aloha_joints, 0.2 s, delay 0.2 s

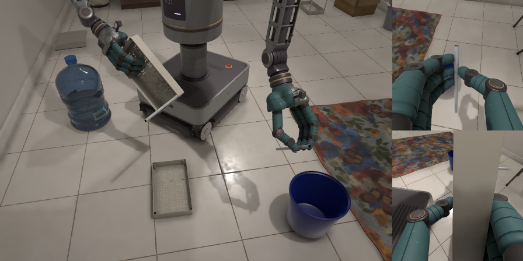R joints 55 83 35 107 -20 23 -29, 497 35 587, -3 86 -52, 99 10 11, 0, tips 0 -18 232, 37 8 231, 0 7 229, -37 6 230. L joints 57 64 -5 95 0 -43 82, 497 852 504, 43 59 -69, 81 -58 1, 6, tips 0 15 231, 37 -19 234, 0 -19 234, -37 -20 234. Torso joints 13. Camera 1332 999 1291, -59 -44 -68, -58 81 -2
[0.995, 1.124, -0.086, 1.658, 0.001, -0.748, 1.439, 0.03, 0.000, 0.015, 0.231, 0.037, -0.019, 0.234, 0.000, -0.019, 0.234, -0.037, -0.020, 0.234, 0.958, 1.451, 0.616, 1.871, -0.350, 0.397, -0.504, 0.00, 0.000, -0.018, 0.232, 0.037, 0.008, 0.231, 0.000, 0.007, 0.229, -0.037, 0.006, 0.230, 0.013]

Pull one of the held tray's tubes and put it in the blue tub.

[1.075, 1.241, -0.101, 1.443, -0.005, -0.748, 1.487, 0.00, 0.000, -0.007, 0.220, 0.037, -0.007, 0.230, 0.000, -0.008, 0.230, -0.037, -0.009, 0.231, 0.964, 1.457, 0.620, 1.867, -0.350, 0.404, -0.509, 0.00, 0.000, 0.005, 0.220, 0.037, -0.004, 0.225, 0.000, -0.004, 0.224, -0.037, -0.002, 0.227, 0.013]
